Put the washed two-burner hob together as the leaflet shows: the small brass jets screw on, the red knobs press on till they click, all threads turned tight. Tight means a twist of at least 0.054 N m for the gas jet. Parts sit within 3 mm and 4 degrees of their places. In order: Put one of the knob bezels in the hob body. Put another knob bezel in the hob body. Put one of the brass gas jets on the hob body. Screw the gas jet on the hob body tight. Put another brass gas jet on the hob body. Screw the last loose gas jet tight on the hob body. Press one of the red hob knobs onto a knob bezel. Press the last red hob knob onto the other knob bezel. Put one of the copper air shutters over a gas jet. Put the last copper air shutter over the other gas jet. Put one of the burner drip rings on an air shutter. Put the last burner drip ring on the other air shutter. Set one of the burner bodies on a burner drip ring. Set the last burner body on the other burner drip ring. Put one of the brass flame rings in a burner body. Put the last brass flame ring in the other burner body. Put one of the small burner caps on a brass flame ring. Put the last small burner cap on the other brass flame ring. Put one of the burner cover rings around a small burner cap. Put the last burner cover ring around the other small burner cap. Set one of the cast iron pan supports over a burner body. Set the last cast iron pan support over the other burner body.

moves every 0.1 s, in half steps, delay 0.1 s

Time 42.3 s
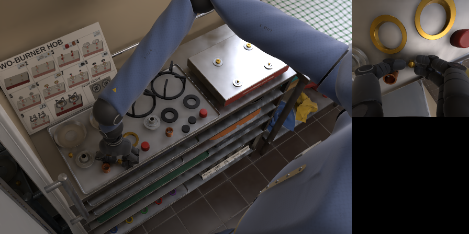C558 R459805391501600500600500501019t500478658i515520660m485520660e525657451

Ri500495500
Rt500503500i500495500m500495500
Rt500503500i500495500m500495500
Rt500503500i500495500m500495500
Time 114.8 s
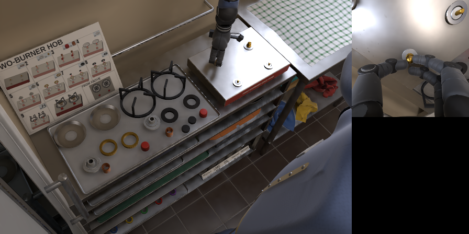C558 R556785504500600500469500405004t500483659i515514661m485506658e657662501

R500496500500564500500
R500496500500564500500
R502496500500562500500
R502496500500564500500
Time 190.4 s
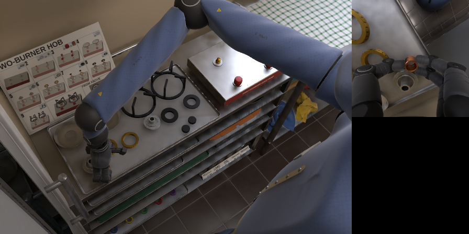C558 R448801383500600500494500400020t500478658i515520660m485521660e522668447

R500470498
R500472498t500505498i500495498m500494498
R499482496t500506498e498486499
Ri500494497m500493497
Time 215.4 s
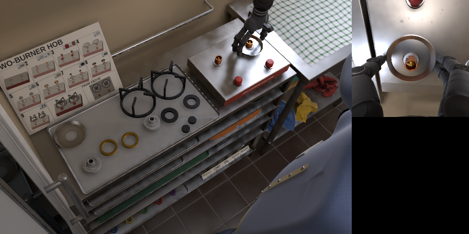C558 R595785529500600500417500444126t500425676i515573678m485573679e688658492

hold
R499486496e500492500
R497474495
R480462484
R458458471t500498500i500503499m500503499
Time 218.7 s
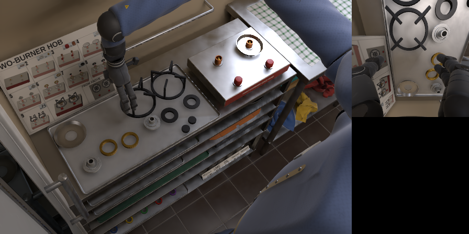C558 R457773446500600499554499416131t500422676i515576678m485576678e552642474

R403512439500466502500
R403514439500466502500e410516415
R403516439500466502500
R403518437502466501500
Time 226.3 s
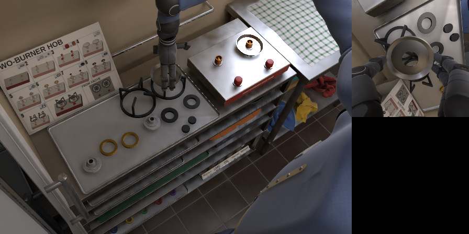C558 R502770471500600500512500401116t500429677i515567678m485567678e602645498

R595494553500532498500e603510517
R597494553500530500500e606510512
R597496553500530500500e607508507
R597496553500532498500e604510504
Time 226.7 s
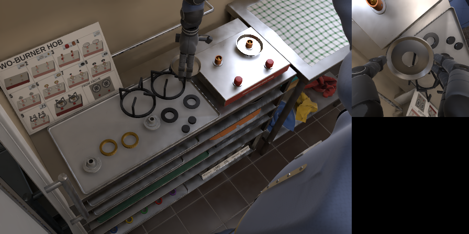C558 R524769484499600500487500401116t500429677i515567678m485567678e625646501

R595498551500532498500e597516500
R595500553501532498500e600514497
R593502554502530500500e595512492
R588506549502530500500
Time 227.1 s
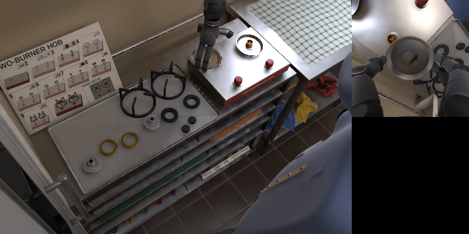C558 R542769494500600499467499406116t500429677i515567678m485567678e647648501

R561524531500532498500
R530538515500530498500
R507536504501522498500
R500524498502514500500
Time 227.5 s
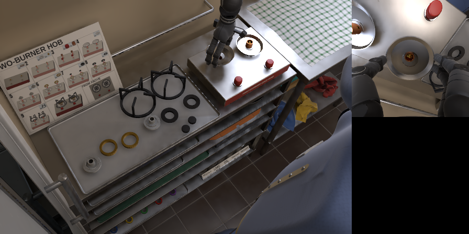C558 R558774504500600499444499417116t500429677i515567678m485567678e659652500

R499510494
hold
hold
hold
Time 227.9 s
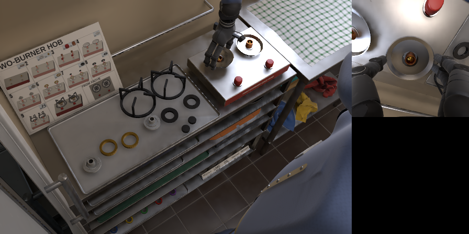C558 R558778504500600500439500421116t500429677i515567678m485567678e659654500

R500496498
hold
R497496497
hold
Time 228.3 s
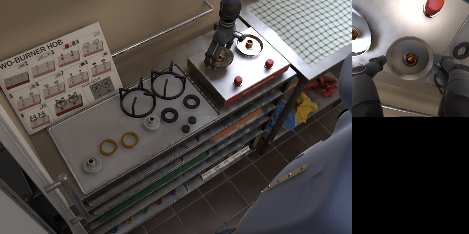C558 R558778504500600500439500420116t500429677i515567678m485567678e659654500

hold
hold
R499504496
R499512496
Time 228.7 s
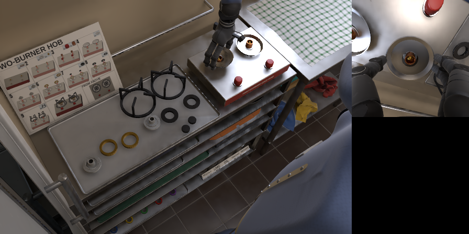C558 R558778504500600500439500420116t500429677i515567678m485567678e659654500

R501516496
R501516498
R500514498
R500512498
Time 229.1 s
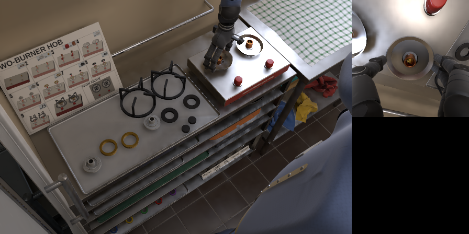C558 R558781504500600500439500420116t500429677i515567678m485567678e658656501

R499510496
R501506496e498502500
R501502496e498496500
hold
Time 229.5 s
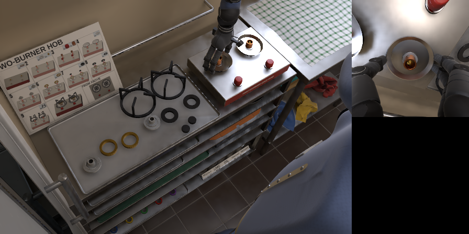C558 R558785504500600500439500420116t500429677i515567678m485567678e657657501

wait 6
R501498496t500504500i500496500m500496500
Rt500501500i500500501m500500501
Rt500499500i500502500m500502500
Rt500498500i500503500m500503500
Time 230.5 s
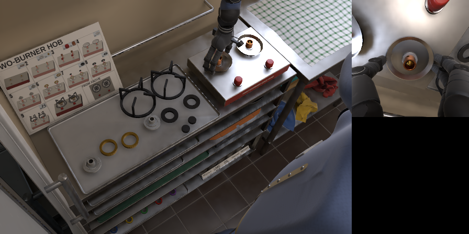C558 R558785504500600500439500420118t500428677i515568678m485568679e657656501

Rt500496500i500504500m500504500
Rt500496500i500505500m500504500
Rt500498500
Rm500502500
Rt500501500
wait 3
R500486498
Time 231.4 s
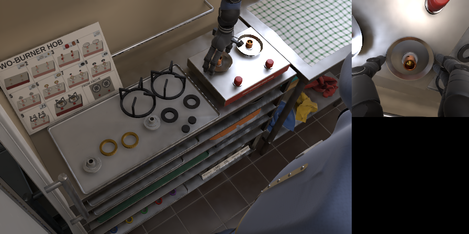C558 R558785503500600500439500420127t500424677i515573678m485573679e657656501

R499474496
R488458486
R473450472500502500500t500505500i500497500m500498500
R449452450t500513500i500489500m500490500
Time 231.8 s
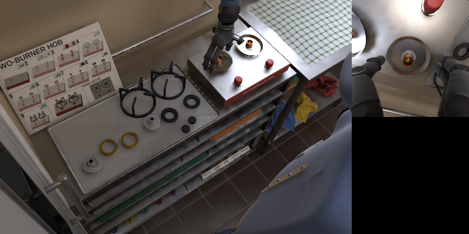C558 R556779502500600500439500420127t500424677i515573678m485573679e658654501

R432466432i500489500e434486508
R422476422500502500500t500509500i500489500m500490500e419486507
R419484421500506500500t500504500i500489500m500490500e411494505
R421488420500506500500t500503500i500489500m500490500e410498503
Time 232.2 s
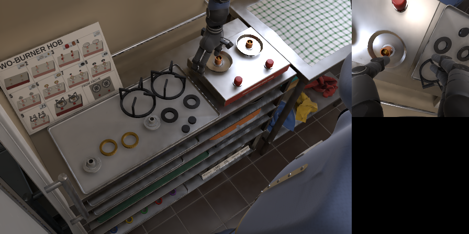C558 R542773489500600500438500422103t500437677i515561678m485563679e645651502

R424492422498506500500t500505500i500488500m500489500e409498499
R424494422498506500500t500507500i500495500m500490500
R421496420498506500500t500509500i500495500m500496500
R419498419500506500500t500509500m500496500
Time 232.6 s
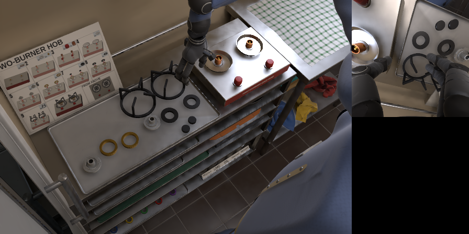C558 R526772473500600500434500425085t500443677i515550678m485551679e625649502

R419500421500506500500t500498500m500499500e393486482
R419502421t500501500i500495499m500494499e396468478
R422502422500504502500t500501500i500499500m500500499e404480476
R424502422500506502500t500506500i500498500m500498500e405504473
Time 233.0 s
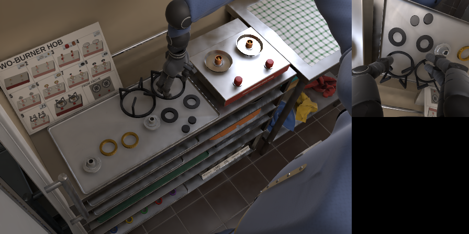C558 R509773457501600500431501427078t500446677i515546678m485547678e602646498

R422502422498506500500t500503500i500502500m500501500e407510471
R422506422498506500500i500499500m500499500e406516467
R422506422500506502500t500501500i500501500m500501500e407516463
R421506420500506502500i500501500e408518460
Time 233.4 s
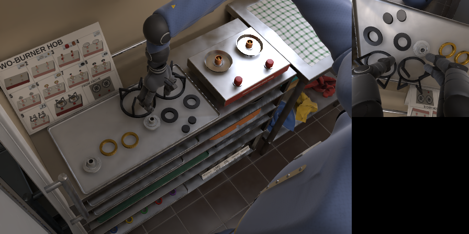C558 R494774443501600500428500430074t500450677i515547678m485547678e581647491

R421508420500506502500m500501500e409522456
R421508420500506502500e410522452
R424510422500506502500e414524449
R422510422500506502500e415522444
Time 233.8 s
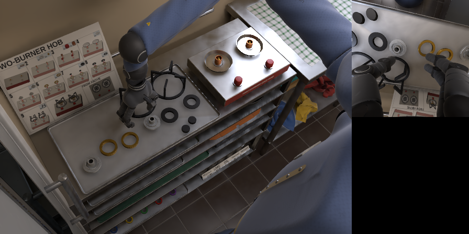C558 R478776427500600500425501433074t500451677i515547678m485548678e561650482

R422512422500506502500e419524443
R421512420498504500500e420524439
R422512422500504500500e423522436
R424516424500506502500e426524433
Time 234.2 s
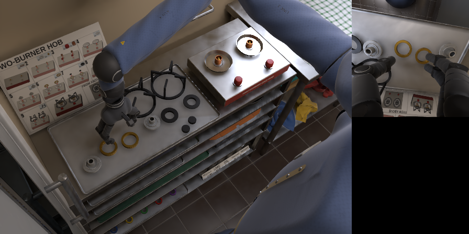C558 R461779411501600500423500437074t500451677i515547678m485548678e543654469

R424518424500506502500
R425518425500506502500
R427522427500506502500
R442526440500506502500
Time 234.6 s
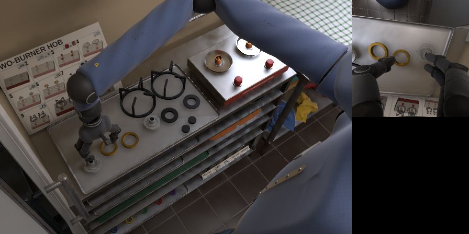C558 R443783393501600500420501440074t500451677i515547678m485548678e527660454

R458526454500506502500e462524452
R478524476
R494518491
R502510500500502502500
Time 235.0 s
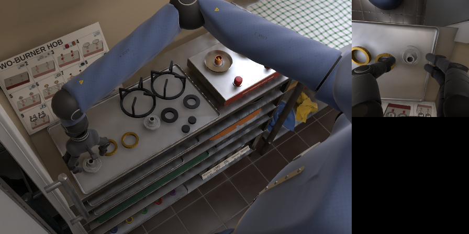C558 R435789386501600500418501443074t500451677i515547678m485548678e518664443

R502502500
R500498500500500502500
R501498498
R501500498
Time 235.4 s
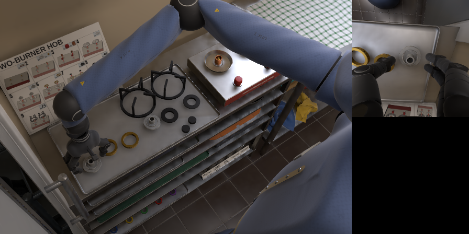C558 R435790386500600500417500444074t500451677i515547678m485548678e518666443

R501510498
R500522500
R502528500
R502528500
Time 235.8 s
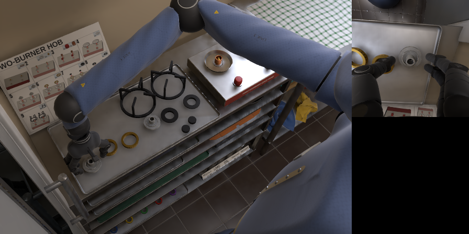C558 R435793386500600500418500443074t500451677i515547678m485548678e519667443

R501524498
R501516498
R501510498
R500506498
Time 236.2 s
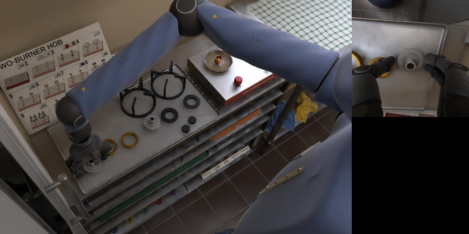C558 R435798386500600500417500444074t500451677i515547678m485548678e518671442

R500502498
hold
Rt500504500i500496500m500496500
Rt500505500i500495500m500495500
Rt500505500i500495500m500495500
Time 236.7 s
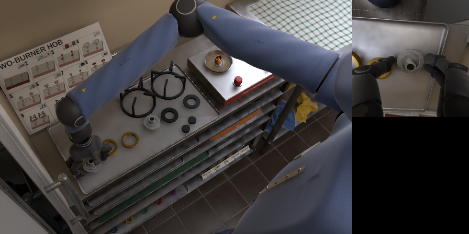C558 R435799386500600500417500444071t500452677i515546678m485546678e518672442

Rt500505500i500495500m500495500
Rt500505500i500495500m500495500
Rt500501500i500495500m500495500
Rt500503500i500498500m500498500
Rt500509498i500495499m500495499
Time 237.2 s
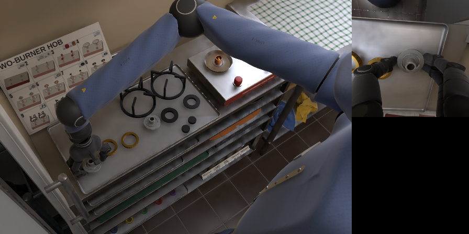C558 R435799386500600500417500444062t500456677i515541678m485541678e518672442

Rt500515497i500491498m500491498
Rt500517496i500489498m500489498
Ri500488498m500488498
R501492498t500516497
R501486498
R501478498
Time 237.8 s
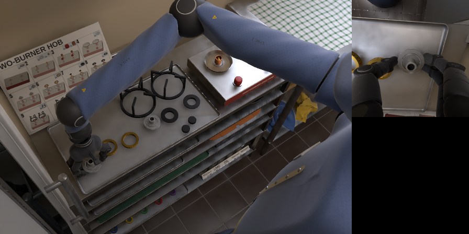C558 R435799386500600500417500444060t500458676i515541678m485541678e518672442

R501472498
R500468500
R500472500
R501482498
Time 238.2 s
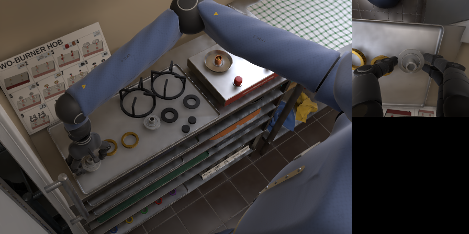C558 R435794386500600500417500444060t500458676i515541678m485541678e519669443

Re495492495
hold
hold
hold
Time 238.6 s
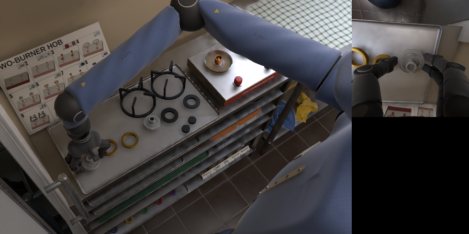C558 R435792386500600500417500444060t500458676i515541678m485541678e519667443

hold
hold
R502498500
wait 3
R504488501
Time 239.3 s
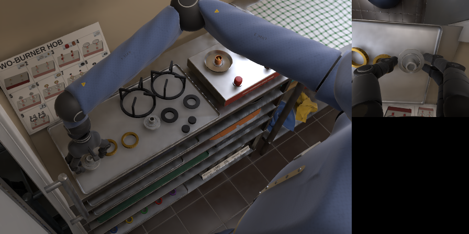C558 R435792386500600500417500444060t500458676i515541678m485541678e519667443

R510478506
R525466519
R541462535
R561460555
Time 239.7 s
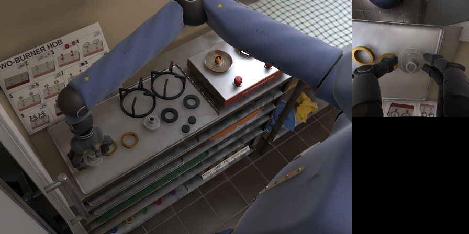C558 R438789388500600500417500444060t500458676i515541678m485541678e521664446

R575464564e565474575
R583468571e568450570
R583474571e566438560
R581476571e573452563
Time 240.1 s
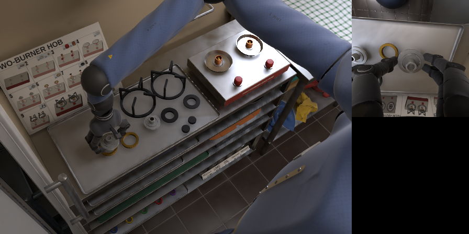C558 R452782401499600500417499444060t500458676i515541678m485541678e534657461

R583478571e579474565
R583482573e583486564
R583484573e587484562
R581484571e588484557
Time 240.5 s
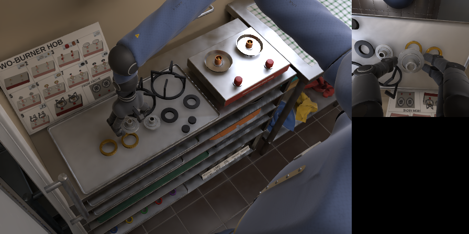C558 R472777419499600500418499443060t500458676i515541678m485541678e551649475

R583484573e591488554
R583486571e592490550
R583486573e595486545
R583486571e596486541
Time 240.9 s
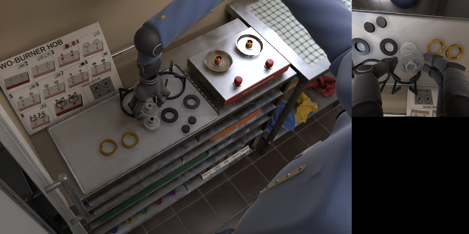C558 R489775434499600500418499443060t500458676i515541678m485541678e570645486

R583488571e600492540
R583488573e601494535
R583488573e606494532
R583490571e601496525
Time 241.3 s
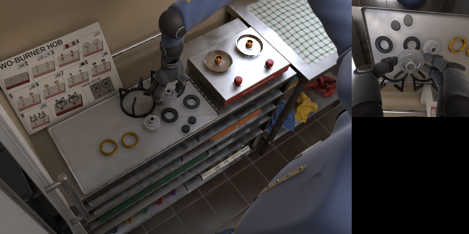C558 R505773448499600500417499444060t500458676i515541678m485541678e592643495

R583492571e604496522
R581490571e610504521
R583490571e609520517
R584490575e610518513
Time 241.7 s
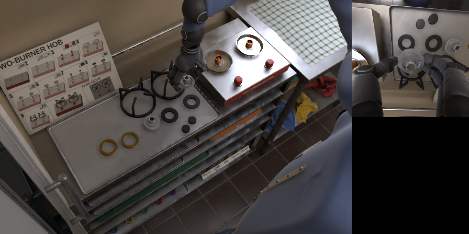C558 R524771466499600500418499443060t500458676i515541678m485541678e615642500

R583492573e609508507
R583492573e605504502
R583492571e602508498
R583492573e595508494
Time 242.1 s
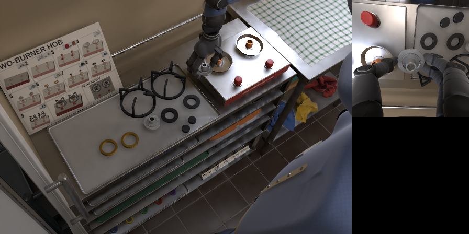C558 R542770482499600499418499443060t500458676i515541678m485541678e638644501

R583494573e597512491
R583494573e594510488
R583494571e589508485
R583494571
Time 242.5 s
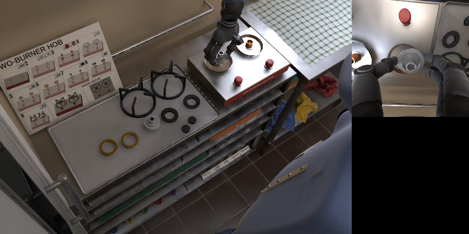C558 R560770497499600499418499443060t500458676i515541678m485541678e659645499

R583494571
R583494573
R581498571e563512481
R581500571
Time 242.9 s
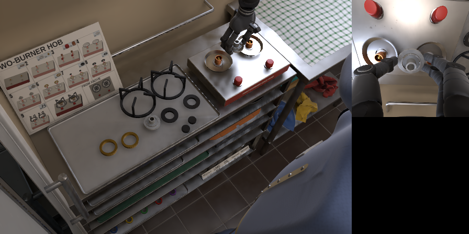C558 R577769513499600499418499443060t500458676i515541678m485541678e677648495

R578500568
R567502558
R551504543
R528510522
